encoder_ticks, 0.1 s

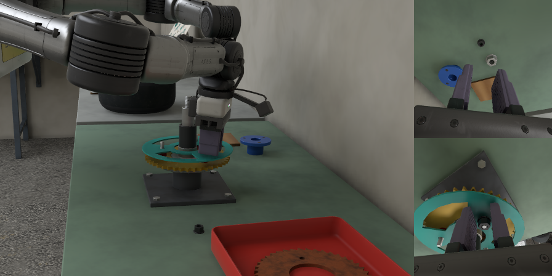R joints 79 42 -91 103 84 -85 -103, 501 -185 109, -7 2 -100, -26 -97 0, 23. L joints 87 21 -93 92 87 -86 -41, 534 45 161, 0 0 -100, -93 38 0, 30. Torso joints 371. Base. Camera 419 -1238 418, 7 96 -27, 100 -6 3
2944,2521,1017,3221,3004,1080,872,23,3038,2291,989,3098,3038,1069,1580,30,371,0,0,2048

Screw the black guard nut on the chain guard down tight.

2951,2506,1008,3216,3000,1069,647,7,3037,2291,989,3098,3038,1070,1580,30,373,0,0,2048
